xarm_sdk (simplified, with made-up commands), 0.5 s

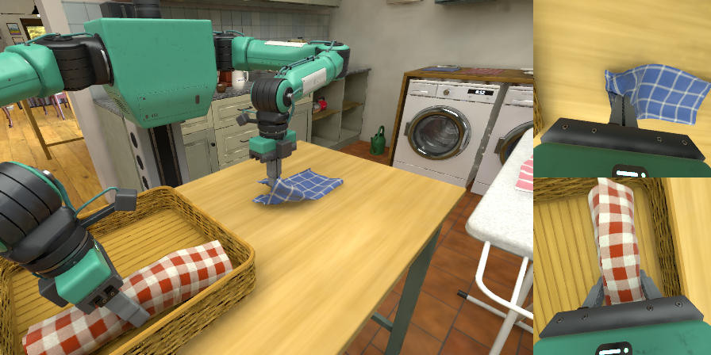R 645 -348 40, 8 33 -94, 100 0 9, 59. L 554 32 65, 0 1 -100, 0 100 1, 2. Base. Camera 985 -371 380, -67 59 -46, 67 74 -3
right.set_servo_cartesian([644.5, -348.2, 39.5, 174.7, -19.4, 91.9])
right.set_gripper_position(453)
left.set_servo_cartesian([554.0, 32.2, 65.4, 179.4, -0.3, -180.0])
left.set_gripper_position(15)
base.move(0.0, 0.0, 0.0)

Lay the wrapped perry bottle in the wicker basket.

right.set_servo_cartesian([640.9, -347.5, 30.3, 174.7, -19.4, 91.9])
right.set_gripper_position(392)
left.set_servo_cartesian([553.9, 13.1, 40.6, 179.9, -0.3, -179.9])
left.set_gripper_position(11)
base.move(-0.1, 0.1, 0.0)
